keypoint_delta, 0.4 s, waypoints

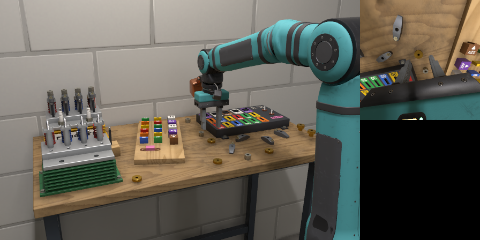R 106 462 1184, 0 100 -1, -94 -1 -35, 46. Base. Camera 531, 0 35 94, 100 0 0

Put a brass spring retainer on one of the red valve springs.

R505554502499500502499500502 B500500500
